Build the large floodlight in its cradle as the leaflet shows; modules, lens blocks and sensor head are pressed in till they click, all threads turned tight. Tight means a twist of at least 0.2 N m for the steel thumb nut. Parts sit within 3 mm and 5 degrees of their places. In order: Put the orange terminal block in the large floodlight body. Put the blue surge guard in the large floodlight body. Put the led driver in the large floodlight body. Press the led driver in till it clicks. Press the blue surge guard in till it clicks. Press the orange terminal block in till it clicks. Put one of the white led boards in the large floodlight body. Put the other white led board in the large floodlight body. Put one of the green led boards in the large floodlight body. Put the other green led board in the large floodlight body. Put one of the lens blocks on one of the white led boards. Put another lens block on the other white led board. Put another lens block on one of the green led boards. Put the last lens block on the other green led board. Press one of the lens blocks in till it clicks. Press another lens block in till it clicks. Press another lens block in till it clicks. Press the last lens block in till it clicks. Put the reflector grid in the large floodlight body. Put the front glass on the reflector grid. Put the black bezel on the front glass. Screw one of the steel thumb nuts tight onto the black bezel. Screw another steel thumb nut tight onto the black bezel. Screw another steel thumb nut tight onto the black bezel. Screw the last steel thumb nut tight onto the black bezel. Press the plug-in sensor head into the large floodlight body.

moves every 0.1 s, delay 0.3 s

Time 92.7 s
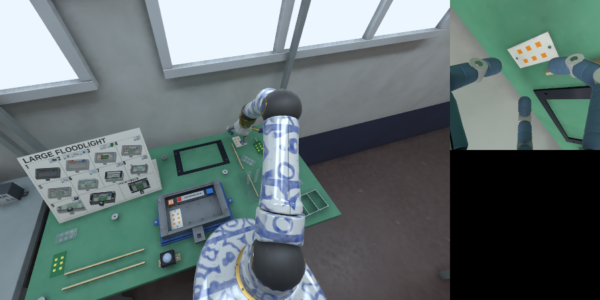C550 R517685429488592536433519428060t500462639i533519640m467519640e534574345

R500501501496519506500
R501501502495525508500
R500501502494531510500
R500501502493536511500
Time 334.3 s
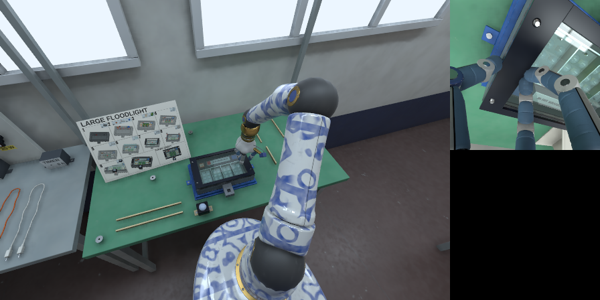C550 R519681385492600497404491472018t500463646i506504646m495504647e544560333

hold
hold
R500499500
hold
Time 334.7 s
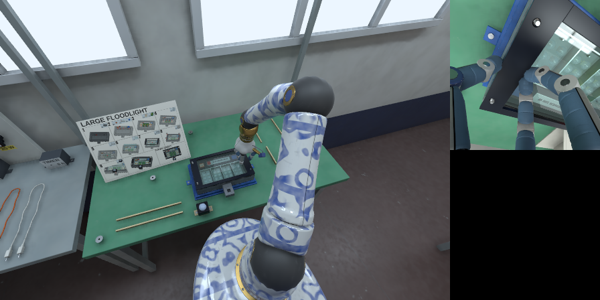C550 R519681385495600498404494472018t500463646i506504646m495504647e542560333

R500500500t500509498i489493493m511493493
R500501500t500500501i499500500m501500500
Rt500499500i501500500m499500500
R500500500t500499499i501500499m499500499
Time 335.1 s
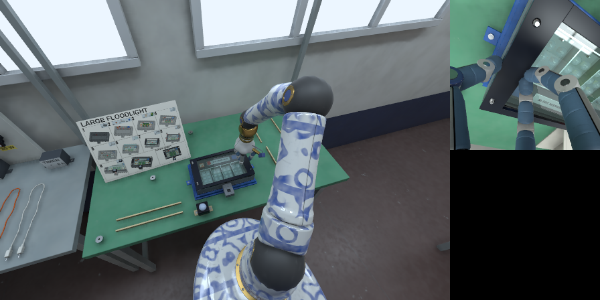C550 R519681385495600499404495472018t500463646i506504646m495504647e542559333

Rt500499499i501501499m499500499
Rt500497500i503502499m497502499
Rt500491501i513507500m488507500
Rt500486501i522512500m478512500
